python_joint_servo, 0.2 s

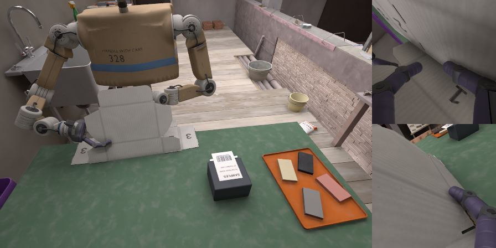R joints 27 35 -25 92 -65 20 145, 387 -98 94, 10 97 -23, 87 -19 -46, 43, tips 0 -32 146, 0 28 146. L joints 11 17 -62 114 11 -43 -25, 364 -43 28, 64 -63 -45, 21 70 -68, 27, tips 0 20 145, 0 -24 147. Torso joints 464. Base. Camera 958 189 615, -75 3 -66, 9 99 -5
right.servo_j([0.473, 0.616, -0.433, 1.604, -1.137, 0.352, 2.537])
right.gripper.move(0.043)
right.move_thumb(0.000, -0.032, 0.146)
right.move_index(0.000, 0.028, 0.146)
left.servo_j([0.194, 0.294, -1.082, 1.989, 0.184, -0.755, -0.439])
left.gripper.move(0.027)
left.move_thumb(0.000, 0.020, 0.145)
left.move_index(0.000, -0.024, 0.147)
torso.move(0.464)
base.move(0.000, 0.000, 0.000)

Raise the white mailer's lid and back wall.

right.servo_j([0.352, 0.633, -0.410, 1.663, -1.062, 0.381, 2.391])
right.gripper.move(0.026)
right.move_index(0.000, 0.020, 0.145)
left.servo_j([0.188, 0.296, -1.082, 1.964, 0.182, -0.726, -0.429])
left.gripper.move(0.048)
left.move_thumb(0.000, 0.041, 0.148)
